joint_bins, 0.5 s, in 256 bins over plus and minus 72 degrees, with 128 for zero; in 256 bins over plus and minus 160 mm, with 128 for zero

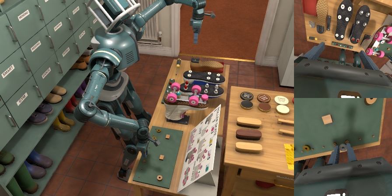R joints 77 87 -116 113 -108 54 32, 297 -428 63, 1 0 -100, -1 -100 0, 24. L joints 123 43 -105 90 114 -98 46, 472 222 435, 0 0 -100, 0 -100 0, 110. Torso joints 461. Base. Camera 624 -1265 1257, -24 71 -66, 96 27 -7

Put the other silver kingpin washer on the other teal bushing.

140 124 146 149 136 159 147 0 128 128 128 128 128 128 128 255 128 128 128 128
